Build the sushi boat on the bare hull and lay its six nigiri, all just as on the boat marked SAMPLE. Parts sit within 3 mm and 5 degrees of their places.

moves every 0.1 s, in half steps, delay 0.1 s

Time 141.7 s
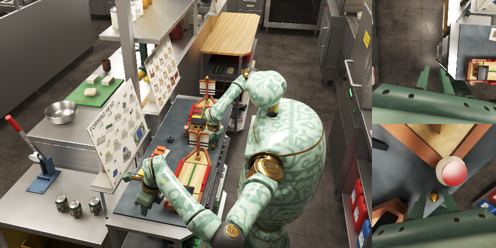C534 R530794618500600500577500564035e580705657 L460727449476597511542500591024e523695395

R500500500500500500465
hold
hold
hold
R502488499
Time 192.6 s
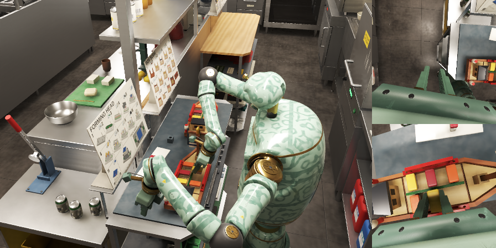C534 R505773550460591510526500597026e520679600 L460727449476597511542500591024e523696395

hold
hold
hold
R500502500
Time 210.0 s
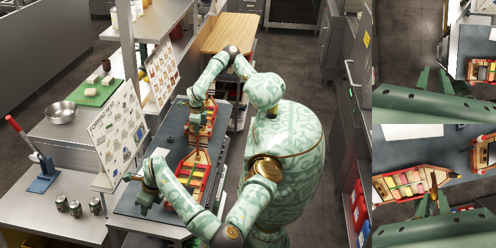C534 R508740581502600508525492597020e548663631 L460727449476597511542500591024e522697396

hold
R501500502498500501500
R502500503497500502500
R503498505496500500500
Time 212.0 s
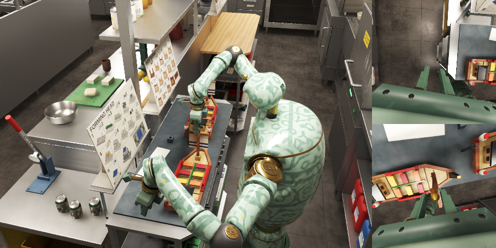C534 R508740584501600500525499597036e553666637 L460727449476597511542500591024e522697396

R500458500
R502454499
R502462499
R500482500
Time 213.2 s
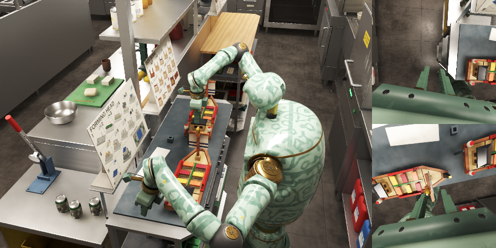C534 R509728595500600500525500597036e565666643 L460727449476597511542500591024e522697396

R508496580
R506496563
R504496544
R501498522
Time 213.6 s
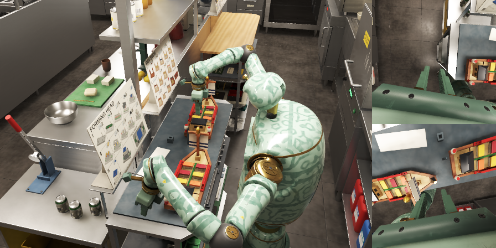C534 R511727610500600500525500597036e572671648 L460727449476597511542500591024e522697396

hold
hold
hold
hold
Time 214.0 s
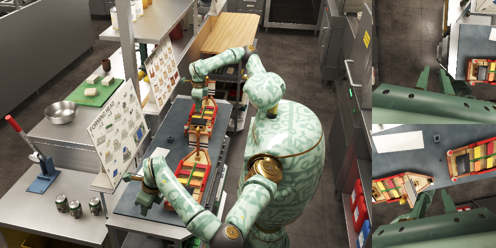C534 R511727612501600500525500597036e572671649 L460727449476597511542500591024e522697396

hold
hold
hold
hold
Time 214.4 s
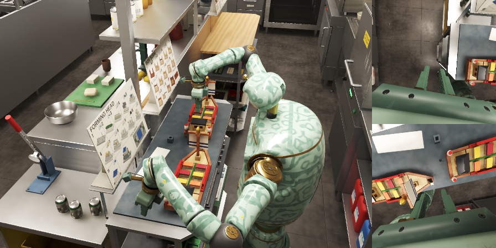C534 R511727612501600500525500597036e572671649 L460727449476597511542500591024e522697396

hold
hold
hold
hold
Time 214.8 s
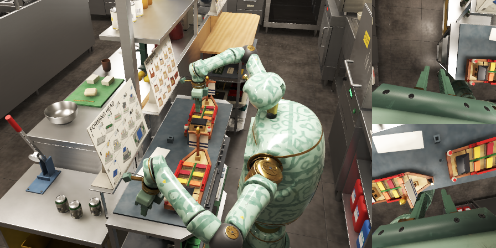C534 R511727612501600500525500597036e572671649 L460727449476597511542500591024e522697396

done
